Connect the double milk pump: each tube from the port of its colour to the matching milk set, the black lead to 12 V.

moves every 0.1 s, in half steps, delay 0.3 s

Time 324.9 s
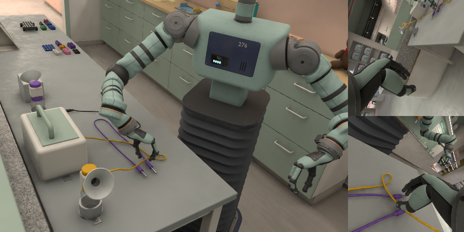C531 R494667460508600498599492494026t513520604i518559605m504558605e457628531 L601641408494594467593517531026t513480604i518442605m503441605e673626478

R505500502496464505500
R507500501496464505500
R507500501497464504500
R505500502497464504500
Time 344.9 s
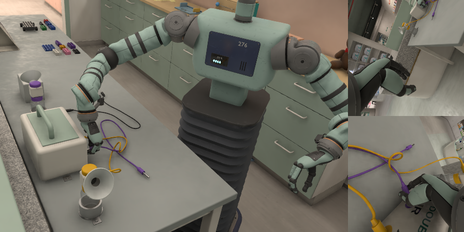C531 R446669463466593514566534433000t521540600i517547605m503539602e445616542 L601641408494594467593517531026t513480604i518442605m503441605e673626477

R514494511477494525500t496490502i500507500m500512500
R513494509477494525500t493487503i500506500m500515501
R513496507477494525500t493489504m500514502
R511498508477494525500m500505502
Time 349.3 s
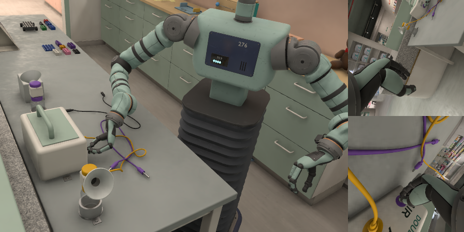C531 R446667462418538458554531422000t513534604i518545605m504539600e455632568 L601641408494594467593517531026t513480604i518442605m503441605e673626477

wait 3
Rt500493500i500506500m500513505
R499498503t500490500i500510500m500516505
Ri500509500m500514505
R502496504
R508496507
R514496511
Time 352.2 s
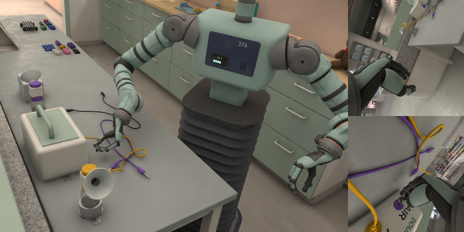C531 R452667466418538458554531422000t513533604i518547606m504541601e457634572 L601641408493594467593517531026t513480604i518442605m503441605e673626477

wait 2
R494496496
R487496491
R486498489499500498500
R486498489
R487498491
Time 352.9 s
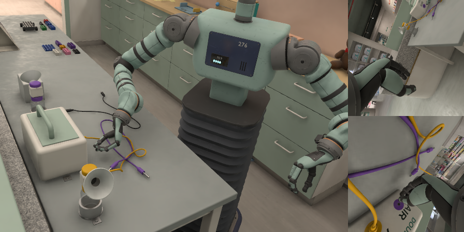C531 R451667466418538458554531422000t513534605i518545605m504540600e457634571 L601641408493594467593517531026t513480604i518442605m503441605e673626477

R488498495
R489498496
R491498496
hold
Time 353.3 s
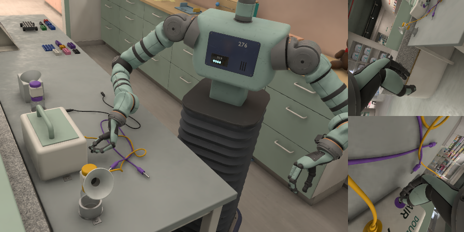C531 R448667463418539458554530422000t513534605i518545605m504540600e456633569 L601641408493594467593517531026t513480604i518442605m503441605e673626477

hold
hold
hold
hold
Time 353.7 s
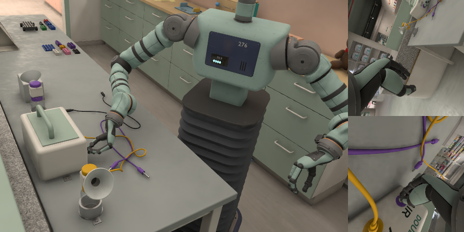C531 R446667462418539458554531422000t513534605i518545605m504540600e455632568 L601641408494594467593517531026t513480604i518442605m503441605e673626477

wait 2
Rt500493500i500506500m500511505
Rt500490500i500510500m499515505
Ri500509500
R502498504
R513496512
R523496520
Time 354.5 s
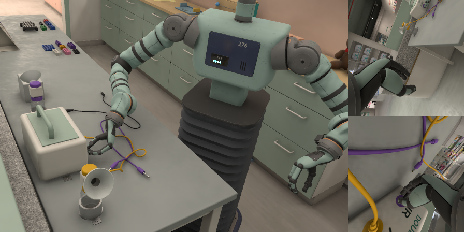C531 R446667462418539458554530422014t513526605i518553605m504553605e455632568 L601641408493594467593517531026t513480604i518442605m503441605e673626477

R524496521
R522496518
R514496511
hold
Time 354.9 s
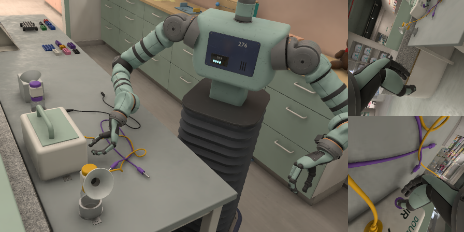C531 R450667465418539458554531422019t513524605i518555605m503555605e457633571 L601641408493594467593517531026t513480604i518442605m503441605e673626477

hold
hold
hold
hold
hold
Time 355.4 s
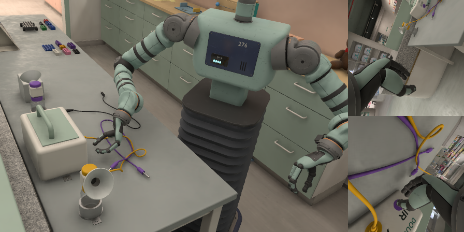C531 R452667466418539458554531422019t513524605i518555605m503555605e458634572 L601641408494594467593517531026t513480604i518442605m503441605e673626477

Rt500511499i500491500m500485495
Rm500484494
Ri500492500
hold
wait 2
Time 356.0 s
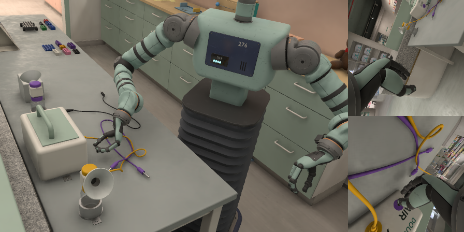C531 R452667466418539458554531422004t513530604i518549606m503545602e458634572 L601641408494594467593517531026t513480604i518442605m503441605e673626477

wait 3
R494496496
R487494491501500502500
R484496490
R485498492
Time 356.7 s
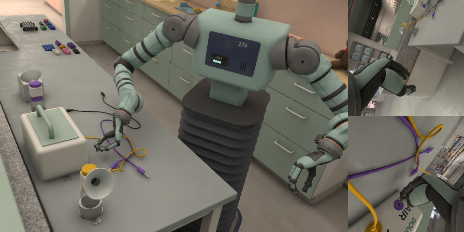C531 R452667466418539458554530422000t513534604i518546606m503540599e457634572 L601641408493594467593517531026t513480604i518442605m503441605e673626477

R486498494
R488498495
R490498494
R491498496
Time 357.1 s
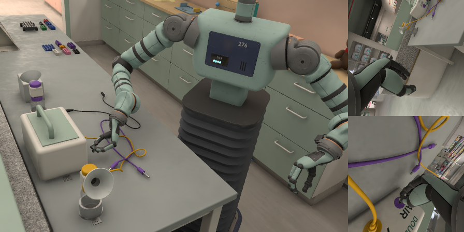C531 R449667464418538458554531422000t513534604i518546606m503540599e456633570 L601641408494594467593517531026t513480604i518442605m503441605e673626477

hold
hold
R501496502
hold
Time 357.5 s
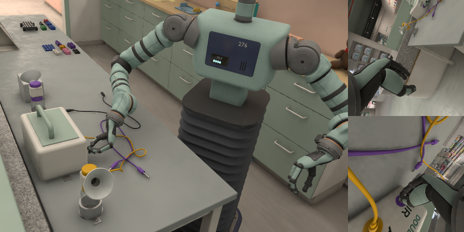C531 R446667462418538458554531422000t513534604i518546606m503540599e455632568 L601641408494594467593517531026t513480604i518442605m503441605e673626477

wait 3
Rt499492501i500507500m500513506
R500496504t499489501i500509500m500516506
hold
R502498504
R512498510m500502500
R524496517
